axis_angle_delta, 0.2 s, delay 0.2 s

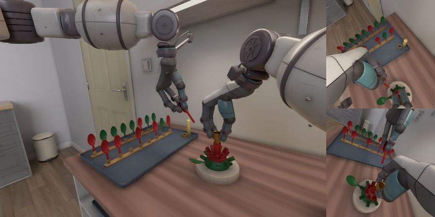R 783 52 129, 0 1 -100, 34 94 1, 18, tips 21 39 153, 34 78 154, 9 77 154. L 773 178 205, 9 -51 -86, -3 -86 51, 0, tips 22 -49 152, 35 -60 154, 9 -64 154. Base. Camera 348 -147 323, 70 68 -23, 68 -73 -7

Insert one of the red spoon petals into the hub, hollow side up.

right position: 0.0 0.0 -0.4; rotation: -0.74 0.66 -0.08 0.3; gripper: 2.1; thumb: 0.0 -0.2 0.0; index: 0.0 0.2 0.0; middle: 0.0 0.2 0.0
left position: 0.0 0.0 0.0; gripper: 0.0; thumb: 0.3 -1.8 -0.7; index: -0.4 1.0 -0.4; middle: -0.1 0.7 -0.3
